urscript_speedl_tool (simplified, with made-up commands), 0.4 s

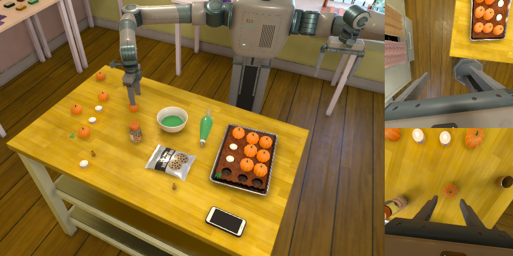R -270 990 1205, 1 100 0, 20 0 98, 71. L 614 752 1087, 0 100 0, -98 0 19, 128. Base. Camera 1075, 1 71 71, 100 -2 0

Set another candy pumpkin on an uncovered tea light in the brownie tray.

right: speedl(in_tool([0.024, 0.004, 0.026, 0.00, 0.00, 0.00]), a=5)
right: rq_move(113)
left: speedl(in_tool([0.000, 0.000, 0.000, 0.00, 0.00, 0.00]), a=5)
left: rq_move(0)
set_base([0.000, 0.000, 0.000])
